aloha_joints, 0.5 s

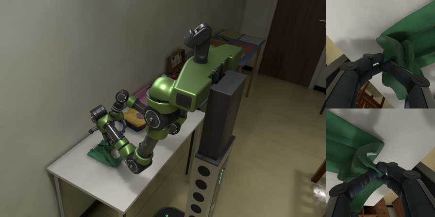R joints -17 15 103 21 -99 166, 488 -42 157, -35 -1 -94, -69 -67 26, 0, tips 0 -13 143, 12 1 146, -12 0 145. L joints -12 13 106 21 -101 165, 483 87 157, -35 1 -94, 73 -62 -28, 0, tips 0 11 145, 12 -3 147, -12 -3 146. Torso joints 649. Base. Camera -393 1144 1328, 38 -74 -55, -86 -50 8
[-0.211, 0.224, 1.852, 0.358, -1.763, 2.877, 0.00, 0.000, 0.011, 0.145, 0.012, -0.003, 0.147, -0.012, -0.003, 0.146, -0.297, 0.261, 1.798, 0.368, -1.722, 2.901, 0.00, 0.000, -0.013, 0.143, 0.012, 0.001, 0.146, -0.012, 0.000, 0.145, 0.649, 0.000, 0.000, 0.000]

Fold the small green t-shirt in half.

[-0.178, 0.370, 1.519, 0.342, -1.666, 2.859, 0.00, 0.000, -0.011, 0.133, 0.012, 0.015, 0.137, -0.012, 0.014, 0.137, -0.267, 0.422, 1.439, 0.359, -1.615, 2.892, 0.00, 0.000, 0.007, 0.134, 0.012, -0.014, 0.137, -0.012, -0.015, 0.137, 0.649, 0.000, 0.000, 0.000]
